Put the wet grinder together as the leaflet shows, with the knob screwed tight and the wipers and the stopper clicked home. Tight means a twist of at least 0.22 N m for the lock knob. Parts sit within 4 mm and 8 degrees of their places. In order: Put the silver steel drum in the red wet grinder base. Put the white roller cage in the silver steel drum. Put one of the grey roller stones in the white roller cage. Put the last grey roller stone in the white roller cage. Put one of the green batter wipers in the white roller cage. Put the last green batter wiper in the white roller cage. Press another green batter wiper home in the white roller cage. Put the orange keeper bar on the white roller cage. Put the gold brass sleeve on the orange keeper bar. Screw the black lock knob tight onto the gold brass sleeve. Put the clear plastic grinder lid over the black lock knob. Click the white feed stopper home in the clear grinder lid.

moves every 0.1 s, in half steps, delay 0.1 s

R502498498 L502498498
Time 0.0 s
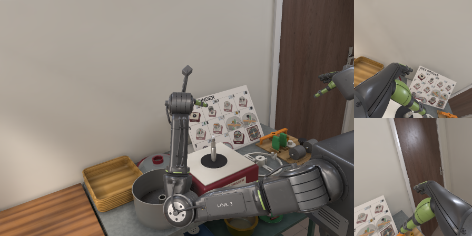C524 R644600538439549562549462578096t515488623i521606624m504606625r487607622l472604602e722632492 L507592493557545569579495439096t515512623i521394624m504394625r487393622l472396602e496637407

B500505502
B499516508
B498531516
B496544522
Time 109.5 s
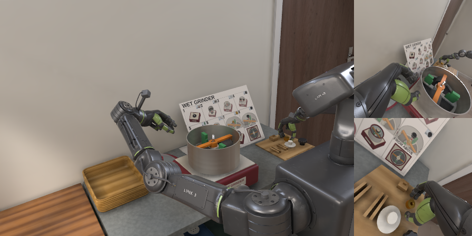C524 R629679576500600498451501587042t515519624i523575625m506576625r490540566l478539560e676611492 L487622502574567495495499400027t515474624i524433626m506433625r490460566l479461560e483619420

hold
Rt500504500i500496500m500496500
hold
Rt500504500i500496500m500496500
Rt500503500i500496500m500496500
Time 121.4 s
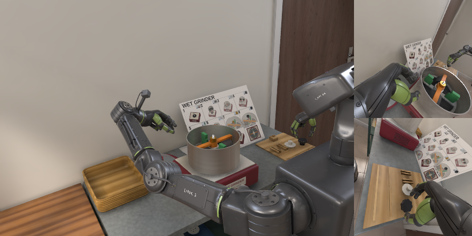C524 R644670563500600499401500510047t515516624i524578625m507578625r490540566l478539559e677613492 L487622502574567496495499400027t515474624i524433626m506433625r490460566l479461560e483619420

R495524495
R497528494500498500500
R499524496
R500514498
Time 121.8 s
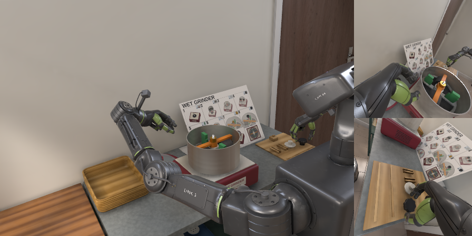C524 R643676563500600498400500509047t515516624i524578625m507578625r490540566l478539559e676615492 L487622502574567496495499400027t515474624i524433626m506433625r490460566l479461560e483619420

R498508498
hold
hold
R499496496
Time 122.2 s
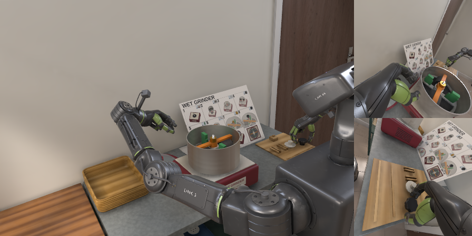C524 R643678563500600499400500509047t515516624i524578625m507578625r490540566l478539559e675616492 L487622502574567495495499400027t515474624i524433626m506433625r490460566l479461560e483619420

hold
Rt500505500i500495500m500496500
hold
Ri500495500m500496500
Rt500504500i500496500m500496500
Ri500496500m500496500
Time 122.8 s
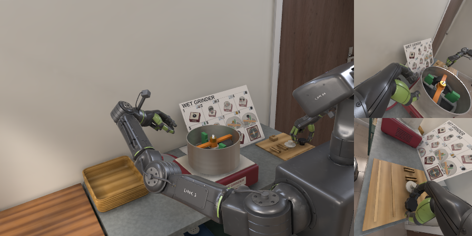C524 R643678563500600499400500510038t515520624i524572625m506573625r490540566l478539559e676616492 L487622502574567496495499400027t515474624i524433626m506433625r490460566l479461560e483619420

Rt500504500i500496500m500496500
Rt500503500i499499500m500499500
Rt501512498i499496499m500496499r500500498l500500499
Rt502520495i499492498m499493497r500500497l501500497
Rt502521495i499490498m499491497r500500497
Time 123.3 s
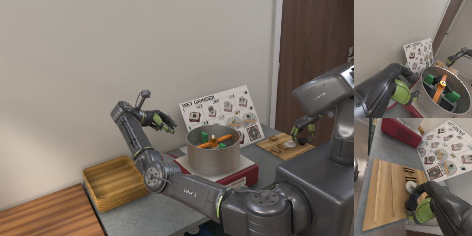C524 R643678563500600499400500509033t515522624i524571625m506571625r490540565l478539559e676616492 L487622502574567496495499400027t515474624i524433626m506433625r490460566l479461560e483619420

R499494496t501521494i499488497m500489496r500500497l501501497
R497480496m500489497r500500497
R491460493r500500497l500500498
R471444482502498500500r500500497l500500498e513470492 Le503498504
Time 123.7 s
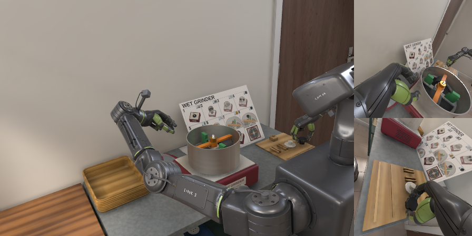C524 R643675563500600499400500509032t515523624i524570625m506571625r490540561l479540555e676616492 L487622502574567495495498400027t515474624i524433626m506433625r490460566l479461560e483619420

R451434471502494500500
R435432461500488500500r500501498l500501498
R427436459500484500500
R423440457500478500500
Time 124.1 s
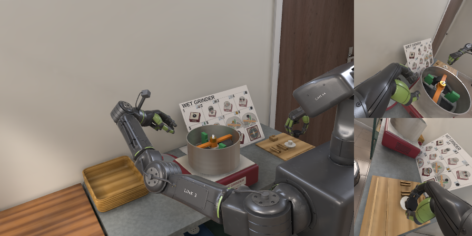C524 R632662557500600499400500503032t515523624i524570625m506571625r491540558l479541553e680610490 L487621502574567496495499400027t515474624i524433626m506433625r490460566l479461560e483619420

R420444456498476500500r499501499l500501498
R418446454498476500500e472476514
R418448454500474500500e468476515
R418450454500474500500r500501499e462476516
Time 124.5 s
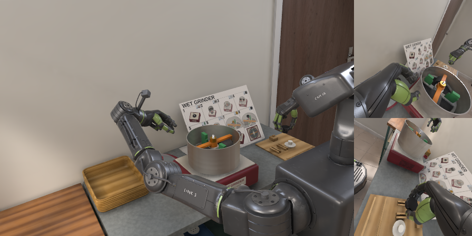C524 R614650548501600499401500485032t515523624i524570625m506571625r490541557l478542551e676605491 L487622502574567495495498400027t515474624i524433626m506433625r490460566l479461560e483619420

R418452452500474500500e458478517
R418452452500476500500e454478517
R416454454500476500500e446478518
R416456454500474500500e436478520
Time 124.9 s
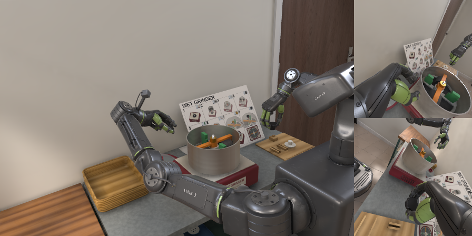C524 R596640538501600499406501466032t515523624i524570625m506571625r490542556l478542551e668600495 L487621502574567495495499400027t515474624i524433626m506433625r490460566l479461560e483619420

R416456452498474500500e434478516
R416458452498476500500e431478513
R413458451500476502500e429476509
R414460453500474502500
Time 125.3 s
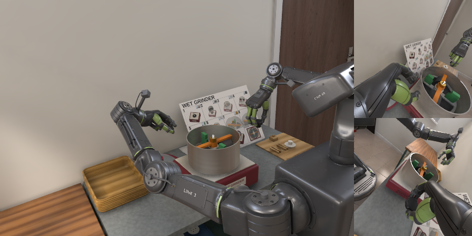C524 R577631529501600499414501449032t515523624i524570625m506571625r490542556l478542551e654595498 L487622502574567495495499400027t515474624i524433626m506433625r490460566l479461560e483619420

R416460452500474500500
R415464450500476500500
R413466451500476500500e406482492
R413468451500476500500e399480485
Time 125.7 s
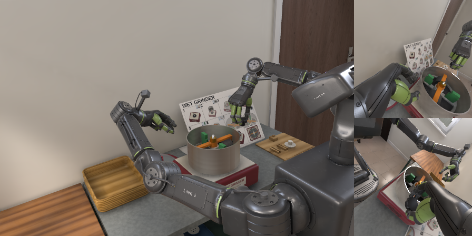C524 R558623518501600499426500433032t515523624i524570625m506571625r490542556l478542551e636591499 L487622502574567496495499400027t515474624i524433626m506433625r490460566l479461560e483619420

R413470451500478500500e397482475
R415474450500484500500
R420480454500490500500
R433492460500494502500
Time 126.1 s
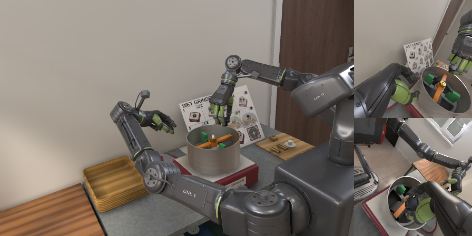C524 R538617508502600499436501423032t515523624i524570625m506571625r490542556l478542551e615587495 L487622502574567496495499400027t515474624i524433626m506433625r490460566l479461560e483619420

R449502469
R471508482
R489512492
R499512496
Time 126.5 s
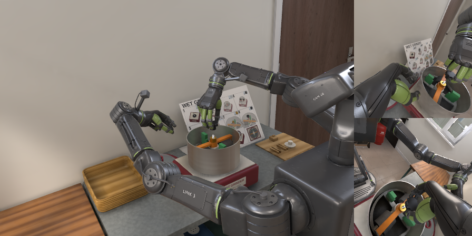C524 R528618503502600499438500422032t515523624i524570625m506571625r490542556l478542551e603588490 L487622502574567496495499400027t515474624i524433626m506433625r490460566l479461560e483619420

R504508497
R504504499
R504502499
R504502497
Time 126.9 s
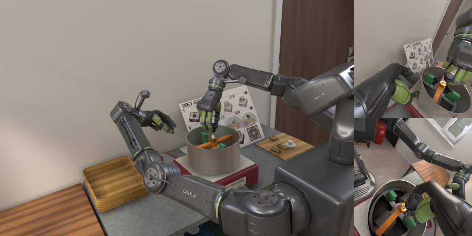C524 R528620503501600499438500422032t515523624i524570625m506571625r490542556l478542551e603589491 L487622502574567496495499400027t515474624i524433626m506433625r490460566l479461560e483619420

R504502497
R504502499
hold
hold
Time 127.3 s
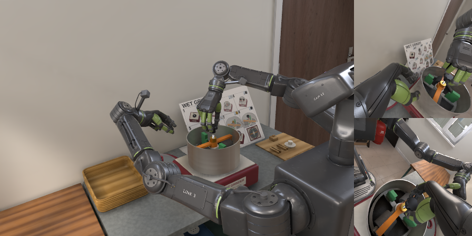C524 R528621503501600499438500422032t515523624i524570625m506571625r490542556l478542551e604589491 L487622502574567496495499400027t515474624i524433626m506433625r490460566l479461560e483619420

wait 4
R506498499
hold
hold
R504498497500498500500
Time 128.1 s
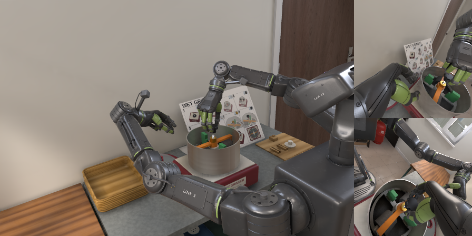C524 R528621503501600499437500422032t515523624i524570625m506571625r490542556l478542551e604589492 L487622502574567496495499400027t515474624i524433626m506433625r490460566l479461560e483619420

hold
hold
R504502499
R504506497498500500500
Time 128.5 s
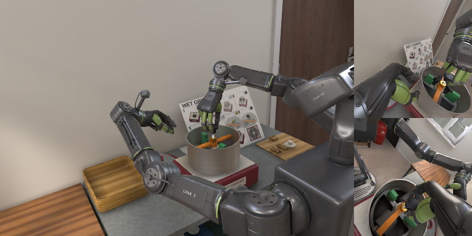C524 R528621503501600499438500421032t515523624i524570625m506571625r490542556l478542551e604589491 L487622502574567496495499400027t515474624i524433626m506433625r490460566l479461560e483619420

R504510497
R502512498
R502514500
R504514497e500502502
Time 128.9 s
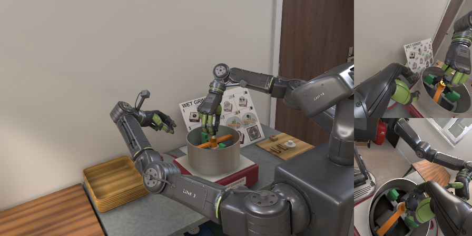C524 R528624503501600498438499421032t515523624i524570625m506571625r490542556l478542551e604591492 L487622502574567496495499400027t515474624i524433626m506433625r490460566l479461560e483619420

R504510497
R504506499500508500500
R504504499502540500500
R504500499502574500500e580476522
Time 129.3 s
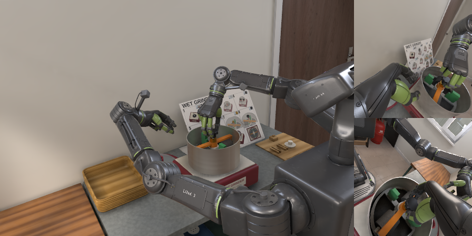C524 R528627503502600498433500425032t515523624i524570625m506570625r490542556l478542551e606591493 L487622502574567496495499400027t515474624i524433626m506433625r490460566l479461560e483619420

R504500499502592500500
R504500501500600500500t503521495i497489497m500489496r500501499e572438493
R504500501500600500500
R504500499502596498500
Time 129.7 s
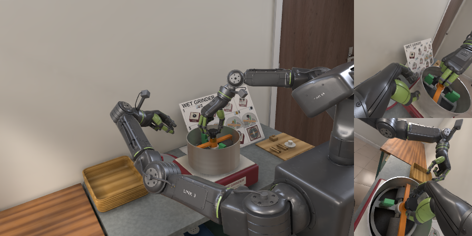C524 R528627503501600498401501485032t515523624i524570625m506571625r490543556l478542550e623582495 L487622502574567496495499400027t515474624i524433626m506433625r490460566l479461560e483619420

R506498501502570500500
R506498501502532500500
hold
hold
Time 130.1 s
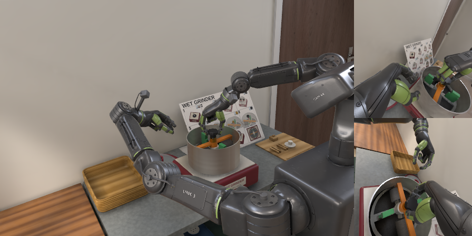C524 R528627503501600498403501525032t515523624i523570625m506571625r490543556l478542550e626569488 L486622502574567496495499400027t515474624i524433626m506433625r490460566l479461560e483619420

R499498496t502519495e491496495
R474496474t501509498i499494499m500495499e465488485
R454494452502500502500t500501500i500501500m500501500e452484477
R495494444t503501500i501506501m500504501e499478482
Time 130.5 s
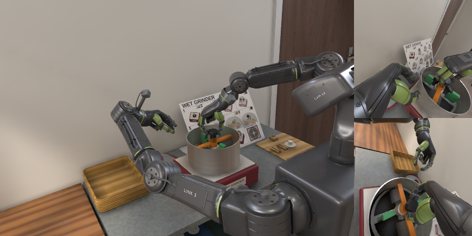C524 R525626500501600498403502526033t513519624i522565624m506568624r490543556l478542550e624567487 L488621503574567495495498400027t515474624i524433626m506433625r490460566l479461560e483619420

R554496469t501497500i501509501m500508501e556478493
R557496517t500494500r500499502l500499501
R528496561i500503500r500498506l501498505
R523500583500502498500
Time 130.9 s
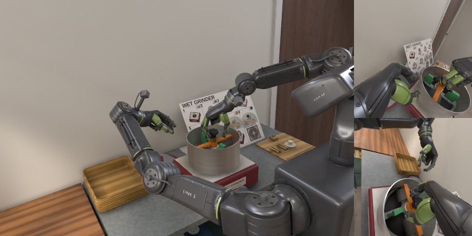C524 R530626497500600499403500525045t515518624i523575625m509583626r490542557l478541551e629564485 L487621501574567496495499400027t515474624i524433626m506433625r490460566l479461560e483619420

R529502581m497490498r500499504
R491502560m499491498r500500502l500500502e472524512
R439500528i499491499m500498499e425520501
R444498476i500498500m500501500r500500502l500500502e440500489
